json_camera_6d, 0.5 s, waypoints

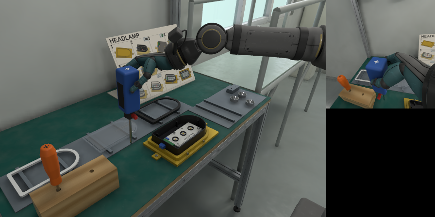R -83 -56 559, -62 78 -11, -63 -40 66, 35, tips 12 16 104, 20 64 105, 5 64 105. Base. Camera 507, 1 -86 -51
{"arm": {"position": [-0.083, -0.056, 0.559], "rotation": [-0.474, -0.479, -0.739, -0.629, -0.404, 0.664], "gripper": 0.035, "thumb": [0.012, 0.016, 0.104], "index": [0.020, 0.064, 0.105], "middle": [0.005, 0.064, 0.105]}, "base": [0.000, 0.000, 0.000]}

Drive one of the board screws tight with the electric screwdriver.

{"arm": {"position": [0.082, -0.113, 0.682], "rotation": [-0.545, -0.517, -0.660, -0.485, -0.448, 0.751], "gripper": 0.021, "thumb": [0.018, 0.055, 0.087], "index": [0.018, 0.042, 0.099], "middle": [0.004, 0.041, 0.096]}, "base": [0.000, 0.000, 0.000]}
